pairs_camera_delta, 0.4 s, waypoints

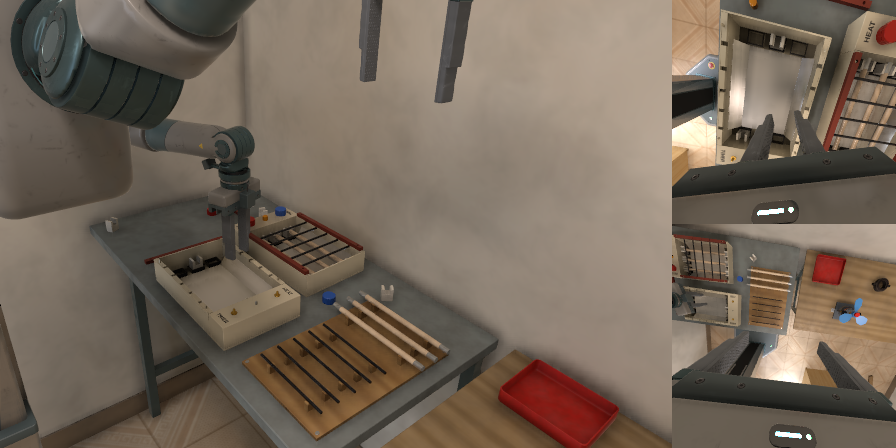R 92 -192 701, -5 89 45, 65 38 -66, 128. L -233 61 1229, -5 89 45, 48 -37 80, 39. Base. Camera 725, 5 -89 -45

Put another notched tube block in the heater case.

R: position x=+0 y=+0 z=+0 rotation rx=-0.1 ry=+0.0 rz=+0.0 | L: position x=+4 y=-74 z=+146 rotation rx=+1.4 ry=-18.4 rz=-9.7 grip=+3 | base forward=+0 left=+0 turn_left=+0.0
